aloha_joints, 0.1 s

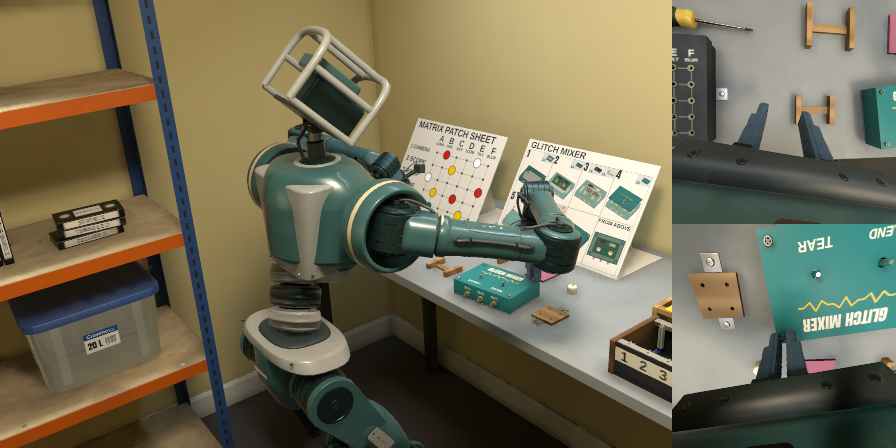R joints 76 39 -81 93 -100 90 -140, 493 -179 61, 0 2 -100, -22 97 2, 8. L joints 93 54 -99 132 -119 74 73, 425 162 114, 45 -9 -89, -18 -98 0, 40. Torso joints 372. Base. Camera -654 -1226 828, 47 80 -37, 84 -53 -9
[1.623, 0.937, -1.737, 2.297, -2.085, 1.288, 1.270, 0.36, 1.327, 0.688, -1.412, 1.624, -1.744, 1.567, -2.445, 0.07, 0.372, 0.000, 0.000, 0.000]

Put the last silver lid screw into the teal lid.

[1.623, 0.938, -1.737, 2.297, -2.085, 1.288, 1.269, 0.36, 1.321, 0.684, -1.415, 1.620, -1.749, 1.561, -2.445, 0.00, 0.372, 0.000, 0.000, 0.000]
